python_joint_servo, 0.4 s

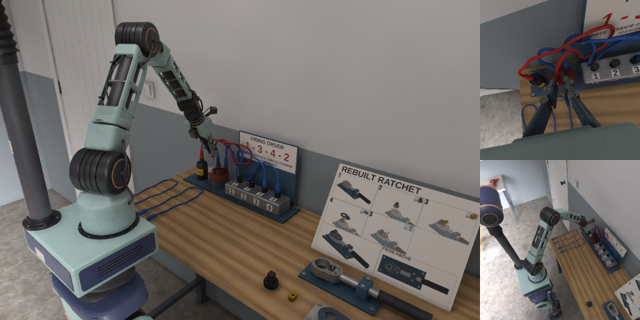R joints -26 33 -3 102 -19 15 36, 627 222 195, 51 10 -86, 9 -99 -6, 14. Torso joints 452. Base. Camera -338 -742 737, 70 59 -40, 65 -76 1
arm.servo_j([-0.446, 0.577, -0.054, 1.787, -0.328, 0.260, 0.626])
arm.gripper.move(0.014)
torso.move(0.452)
base.move(0.000, 0.000, 0.000)

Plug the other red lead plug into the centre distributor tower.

arm.servo_j([-0.822, 0.712, -0.495, 1.835, -0.370, -0.046, 0.862])
arm.gripper.move(0.001)
